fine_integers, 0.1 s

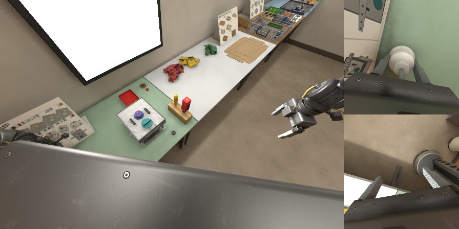R 419 -439 1127, 0 0 -100, -100 6 0, 110. L 180 659 856, 0 0 -100, -50 -86 0, 60. Base. Camera 118 11 1600, 51 7 -86, 15 -99 0
41950,-43886,112736,21462,-22881,-31,11000,17970,65919,85645,-30318,8207,-39,5977,0,0,0

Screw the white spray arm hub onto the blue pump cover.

41912,-43950,112726,21468,-22887,-36,11000,20061,63006,88491,-30388,7926,-24,4982,1,4,1
